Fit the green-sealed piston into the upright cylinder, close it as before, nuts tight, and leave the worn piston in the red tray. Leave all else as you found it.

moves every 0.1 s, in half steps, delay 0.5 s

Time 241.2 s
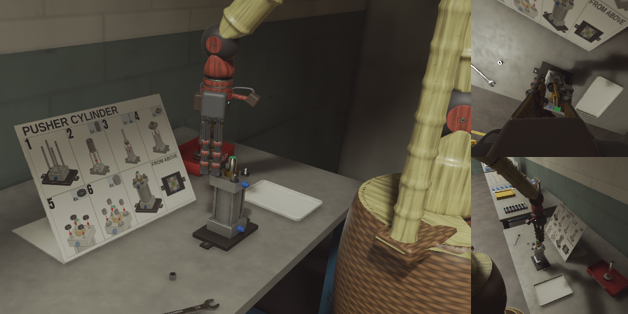C522 R502616523500600500515500599020e570469499

R522496480
R553496479
R547492501
R528496515
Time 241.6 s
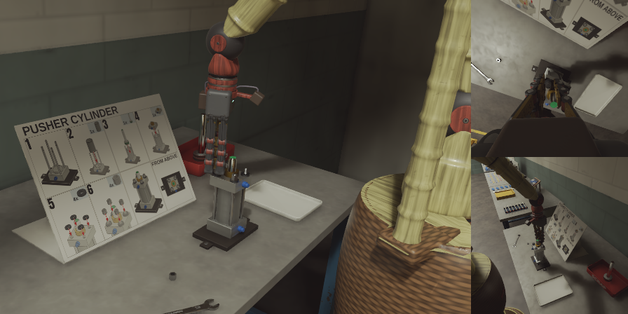C522 R498616525501600499515501599019e565471501

R482496521
R452500515
R455500502
R479498490
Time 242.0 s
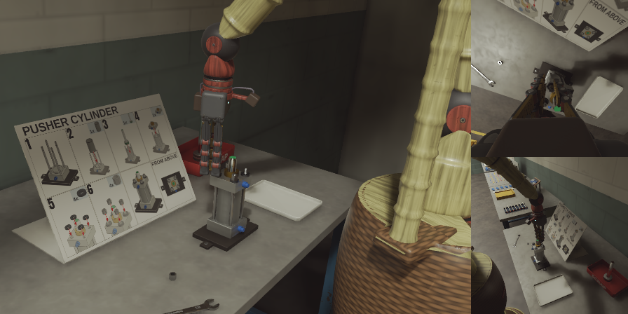C522 R500616524500600500515500599020e569469499

R522496480
R553494479
R547494499
R525498517
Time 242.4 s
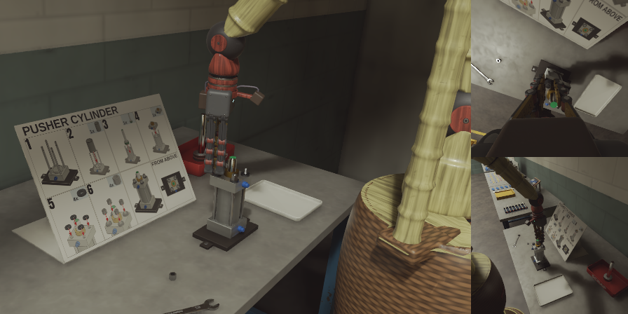C522 R498616525500600500515500599019e565471501

R482496521
R452498517
R455498504
R479498490
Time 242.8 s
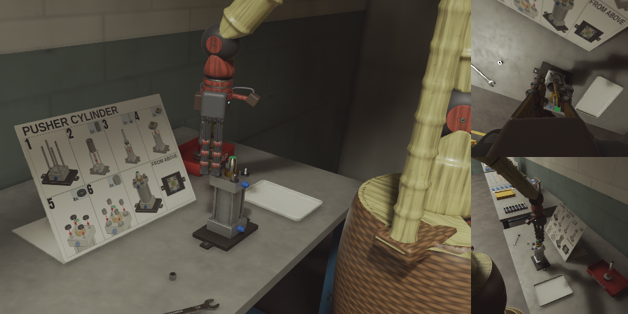C522 R502616524500600501515500599020e570469499

R520496479
R553496479
R547494499
R536498515
